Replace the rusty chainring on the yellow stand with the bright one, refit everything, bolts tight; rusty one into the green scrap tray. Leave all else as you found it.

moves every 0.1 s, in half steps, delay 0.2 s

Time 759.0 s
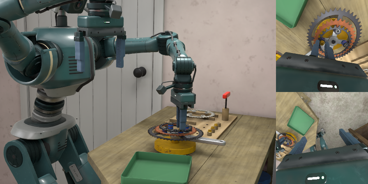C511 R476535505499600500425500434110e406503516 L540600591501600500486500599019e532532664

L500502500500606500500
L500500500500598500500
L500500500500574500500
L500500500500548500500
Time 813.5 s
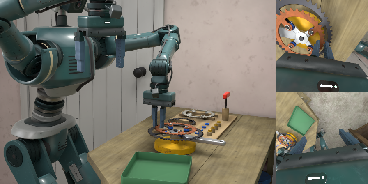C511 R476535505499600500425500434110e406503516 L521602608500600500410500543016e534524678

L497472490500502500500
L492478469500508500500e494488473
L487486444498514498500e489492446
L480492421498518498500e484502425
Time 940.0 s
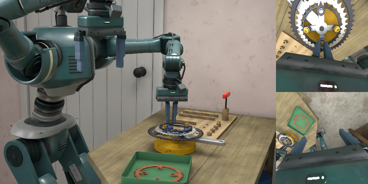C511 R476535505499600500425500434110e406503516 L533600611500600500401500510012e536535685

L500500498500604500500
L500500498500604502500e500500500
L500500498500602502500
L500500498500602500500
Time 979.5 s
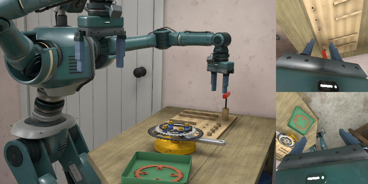C511 R476535505499600500425500434110e406502516 L591582676500600500432500573051e529531718

L540502562502456500500
L527502540500472498500
L515506524500484498500
L507504511
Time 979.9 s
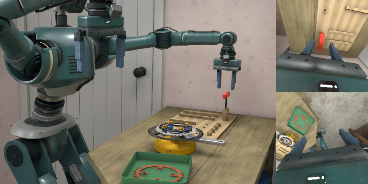C511 R476535505499600500425500434110e406502516 L599583689500600500412500547051e530530717

hold
hold
hold
L500510500500500500489
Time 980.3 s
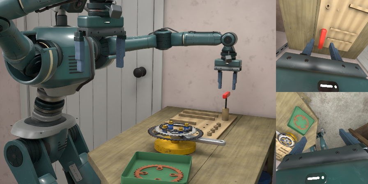C511 R476535505499600500425500434110e406502516 L600583691500600500410500543051e530531717

L500520498
L500536498
L500548500500500502500
L500554500
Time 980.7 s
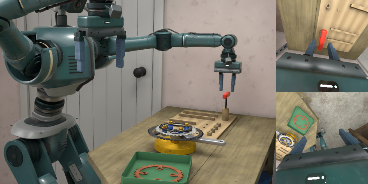C511 R476535505499600500425500434110e406502516 L600588691500600501410500543040e530533717

L500554500
L500546500
L500536500
L500528500
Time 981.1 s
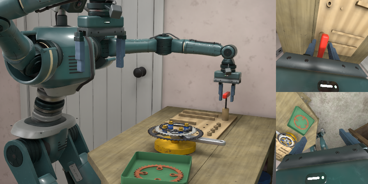C511 R476535505499600500425500434110e406502516 L600599691500600500410499543040e530538716

L500520500
L500510500
hold
hold
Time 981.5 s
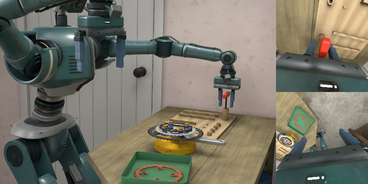C511 R476535505499600500425500434110e406502516 L600604691500600501410499543040e531540716

L500500500500500500460
hold
hold
hold
hold
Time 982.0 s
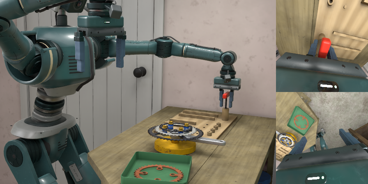C511 R476535505499600500425500434110e406502516 L600604691500600501410499543021e531540716

hold
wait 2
L500490500
L500476500
L500458498
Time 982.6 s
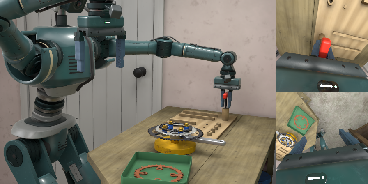C511 R476535505499600500425500434110e406502516 L600603691500600501410499543018e530540716

L500444500e496474503
L500428500e496464501
L498418498
L495426493500496500500
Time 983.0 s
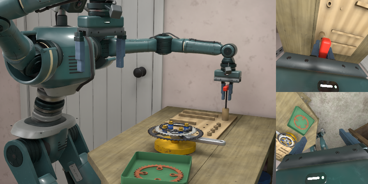C511 R476535505499600500425500434110e406502516 L600591691500600500410500543018e530534716

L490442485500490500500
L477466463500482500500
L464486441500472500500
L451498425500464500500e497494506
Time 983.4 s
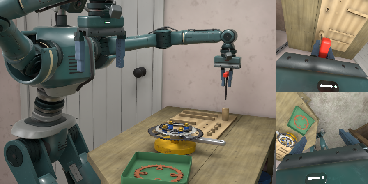C511 R476535505499600500425500434110e406502516 L598578687500600500407500536018e530529717

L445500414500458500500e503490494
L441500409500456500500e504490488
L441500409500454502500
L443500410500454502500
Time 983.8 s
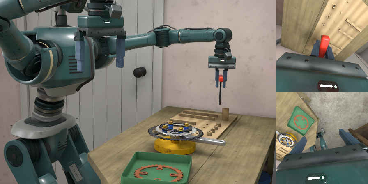C511 R476535505499600500425500434110e406502516 L587578668501600501400501507018e529528716

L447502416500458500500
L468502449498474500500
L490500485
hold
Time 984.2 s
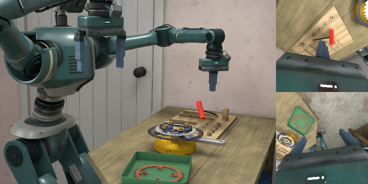C511 R476535505499600500425500434110e406502516 L576578652501600501402501478000e531527711

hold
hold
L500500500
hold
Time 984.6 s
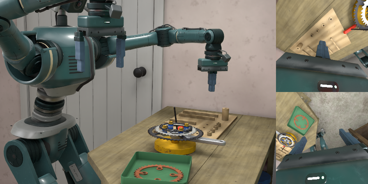C511 R476535505499600500425500434110e406502516 L576578652500600500402500478000e531527711

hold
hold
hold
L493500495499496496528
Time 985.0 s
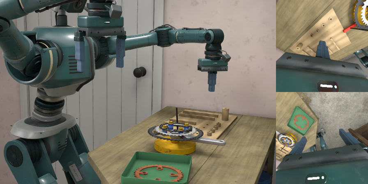C511 R476535505499600500425500434110e406502516 L576578652500600500402500478000e531527711

L481500489497490492500
L464498479492484483500
L451498471487476476500
L440498466484470472500
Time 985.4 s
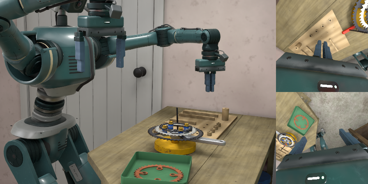C511 R476535505499600500425500434110e406502516 L573578650505600499404505473012e531527713

L432498463480468469500
L431498461478468469500
L431498461476468471500
L429498460474468470500e505496491
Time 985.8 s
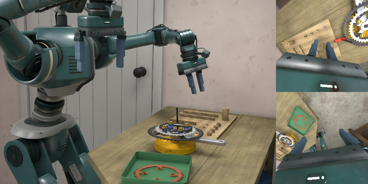C511 R476535505499600500425500434110e406502516 L560578642530595490416521451028e528527720

L429498460471470472500e511494477
L430498462469472474500e515498460
L436504465471474476500e522504444
L453516474476482481500
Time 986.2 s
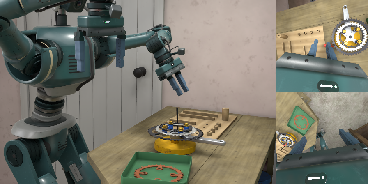C511 R476536505499600500425500434110e406502516 L543577632556580480438525426028e530527716

L468530482483488488500
L483544492491494495500
L494548497496498499500
L500540500
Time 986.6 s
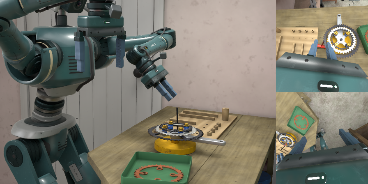C511 R476535505499600500425500434110e406502516 L535581628566571476448521418028e533529707

L500528500
L500514500
L500504500
hold
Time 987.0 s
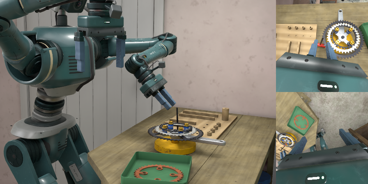C511 R476535505499600500425500434110e406502516 L535589628566571476448521417028e534535705

hold
L506506497498500500500
L513510494498500502500
L517514494497502504500e497498508
L519516494e498502512
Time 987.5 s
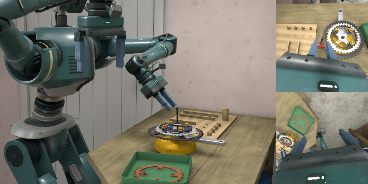C511 R476535505499600500425500434110e406502516 L536590627566571475448520417028e534536705

L515514494e500506502
L511512493
L509510495498500500500
L506510497
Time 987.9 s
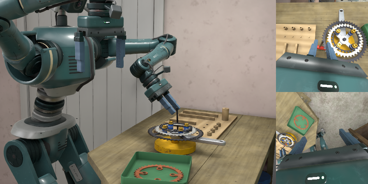C511 R476535505499600500425500434110e406503516 L539593626565571474447518417028e533537706

hold
L502502498
L500500498500500500472
L500500500
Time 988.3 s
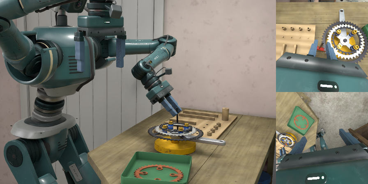C511 R476535505499600500425500434110e406502516 L540595625565571474447518417028e534538706

hold
hold
hold
hold
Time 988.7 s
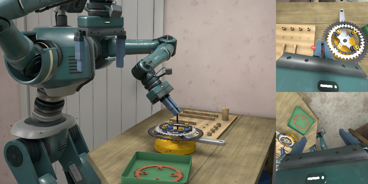C511 R476535505499600500425500434110e406502516 L541595625565571474447518417006e534538706

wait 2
L501492504
L505484511
L508478517
L513474522
L520468529
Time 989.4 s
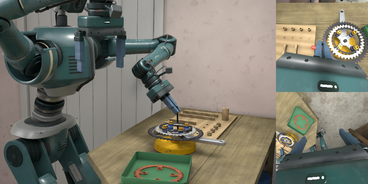C511 R476535505499600500425500434110e406502516 L541593627565571474447518417005e533536710

L526464536
L527464540502500500500
L525468540504502499500e475480555
L521476543519512496500
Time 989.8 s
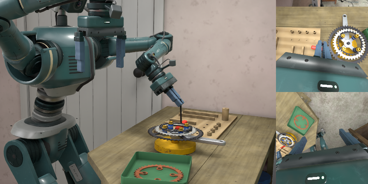C511 R476535505499600500425500434110e406502516 L546586634565571474447518417005e528533721

L516486547533520496500
L508502543543526496500
L501514536551532497500
L496518534553534499500
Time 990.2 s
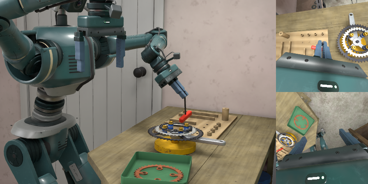C511 R476535505499600500425500434110e405502516 L550582644564574479439532428005e524530729

L494518531552534501500
L494518531552536503500
L496520532550538505500e501486492
L496520532550538505500e502482488
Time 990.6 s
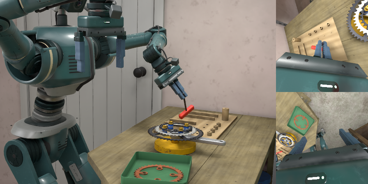C511 R476535505499600500425500434110e405502516 L549586651560580494424554464005e524527727

L494518531550538507500
L494518531549536511500
L494518531549536513500
L494518531549538513500
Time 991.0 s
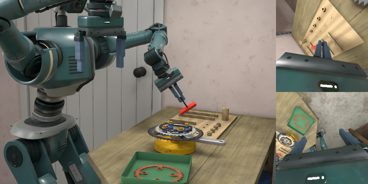C511 R476535505499600500425500434110e406503516 L548590658556583508417555508005e525524725

L494518531549538515500
L494516531548538517500
L494518531546538518500
L494526529544536520500
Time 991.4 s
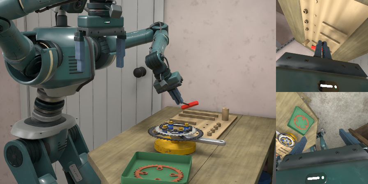C511 R476535505499600500425500434110e406503516 L546594664552583521419539545005e526523723

L494536527540532519500
L495544520526522514500e512526485
L499548510513512508500e511534491
L499542504506504503500
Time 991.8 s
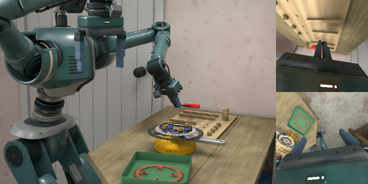C511 R476535505499600500425500434110e406503516 L545600671547581535432508573005e528523719

L500530500
L498514500
hold
hold
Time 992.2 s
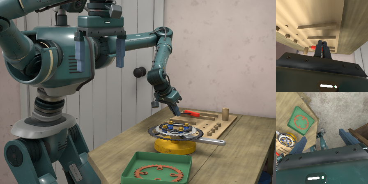C511 R476535505499600500425500434110e405502516 L545609672546580538436500577005e530529716

hold
L496506501
L490514503500502500500e500518502
L488518502e501522508
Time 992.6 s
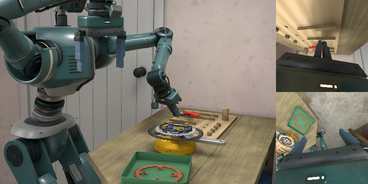C511 R476535505499600500425500434110e406502516 L544610672546581538436500577005e530530716

L492516503e501520508
L496512503
L498510502
hold
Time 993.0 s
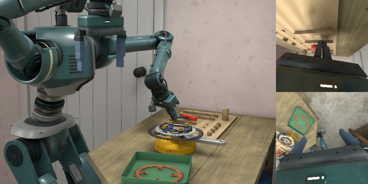C511 R476535505499600500425500434110e405502516 L542613673546581537437500577005e530534717

hold
L500502500498500500500
hold
hold
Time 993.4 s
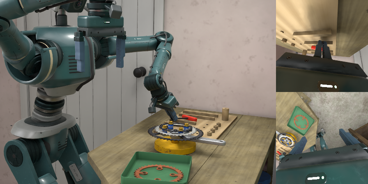C511 R476535505499600500425500434110e405502516 L542614673546580538437500577005e530534717

L500502500498500502515
hold
hold
hold
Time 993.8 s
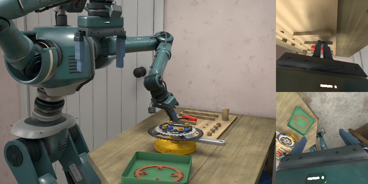C511 R476535505499600500425500434110e406502516 L542614673546581537437501577019e530534717

hold
hold
L500488500
L500476500
L502462500498496500500
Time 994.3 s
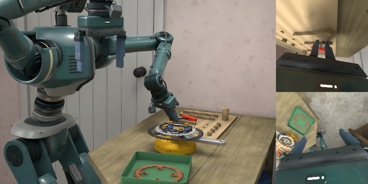C511 R476535505499600500425500434110e405502516 L542613673546581537437501577020e530534718

L502456502492490501500
L507468507476472501500
L515486512462450501540
L518500515453434504540
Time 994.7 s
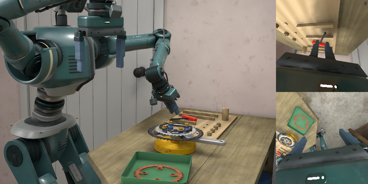C511 R476535505499600500425500434110e406502516 L543605674542584534429508570020e526531724

L518504515451426508540
L520504515452422512540
L520504515458420515540e466506544
L520504517463418517540e474502529
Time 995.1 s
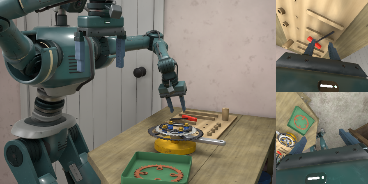C511 R476535505499600500425500434110e405502516 L547605677523596519403520516052e518534737

L520502515467418522535
L518502515472416527500
L518502515478416529500
L520500515482418532500
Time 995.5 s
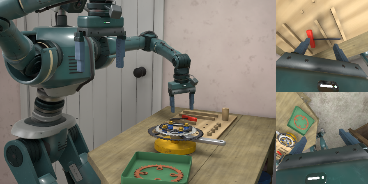C511 R476535505499600500425500434110e406502516 L551606681500600500412500452088e513536742

L520500515487418537500
L520498515492418541500
L518498515496420544500e512500485
L518498515500422548500e519500480
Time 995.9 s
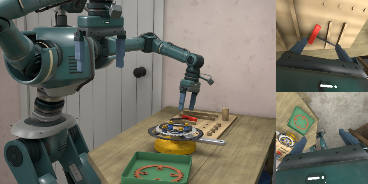C511 R476535505499600500425500434110e406502516 L556606684478596483462475411096e514537742

L520496515505424551500e524502473
L520498517509428556500
L520498517513432556500
L518506515515442552500
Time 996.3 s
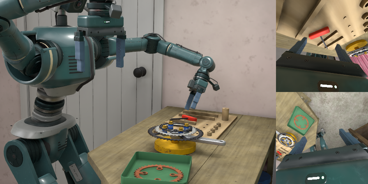C511 R476535505499600500425500434110e406502516 L560605687460586468520474406096e517537738

L515516510512456544500
L509524505508474527500
L504524503
L500514502500498502500
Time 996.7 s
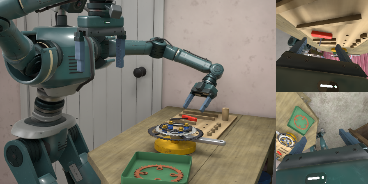C511 R476535505499600500425500434110e406502516 L563608690446571455562499422096e524543728

L500506502500500500500
hold
hold
L495506495
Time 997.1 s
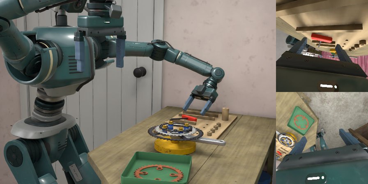C511 R476535505499600500425500434110e406502516 L563610690445571455563500422096e525544727

L489512492
L485518492
L485520490
L487516490
